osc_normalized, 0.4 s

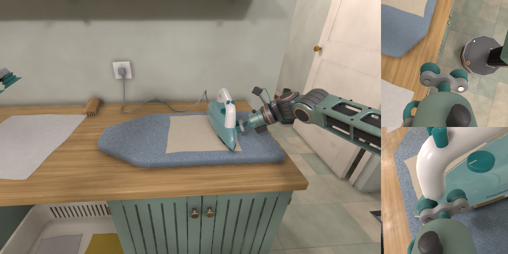R 720 -202 82, 26 78 -56, 95 -31 1, 0. L 465 279 331, 13 -45 -89, -99 -5 -12, 40. Camera 139 -7 446, 85 -5 -52, -6 -100 0

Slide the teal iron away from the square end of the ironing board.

[-0.009, 0.447, -0.002, -0.007, -0.002, 0.039, 1.00, 0.000, 0.000, 0.000, 0.000, 0.000, 0.000, -1.00]
